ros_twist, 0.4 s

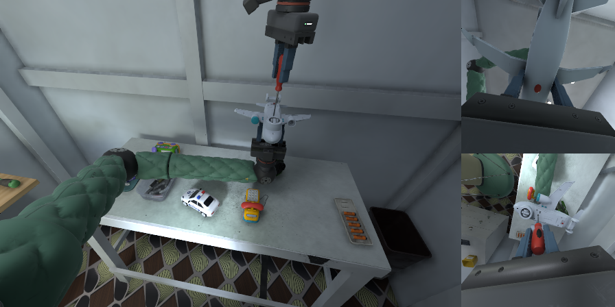R 625 -27 545, 3 1 -100, 86 50 3, 22. L 650 -28 397, 0 0 100, 0 100 0, 51. Base. Head 9 39. Camera 148 14 684, 76 13 -64, 16 -99 0

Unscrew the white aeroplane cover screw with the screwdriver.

right_twist: {linear: {x: -0.002, y: -0.003, z: -0.015}, angular: {x: -0.06, y: -0.02, z: 1.67}}
right_gripper: {position: 0.000}
left_twist: {linear: {x: 0.000, y: 0.000, z: 0.000}, angular: {x: 0.00, y: 0.00, z: 0.00}}
left_gripper: {position: 0.041}
cmd_vel: {linear: {x: 0.000, y: 0.000}, angular: {z: 0.000}}
head: {pan: 0.00, tilt: 0.00}
